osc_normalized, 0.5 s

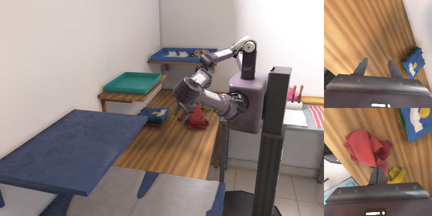R 419 -207 940, 16 2 -99, 97 -21 15, 2. L 378 166 968, 42 1 -91, 81 -45 37, 60. Base. Camera -199 1459 1624, 43 -81 -39, -89 -46 -3

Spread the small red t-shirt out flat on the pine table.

[-0.087, 0.039, 0.250, 0.045, -0.248, 0.051, 1.00, 0.000, 0.000, 0.000, 0.000, 0.000, 0.000, -0.08, 0.000, 0.000, 0.000]
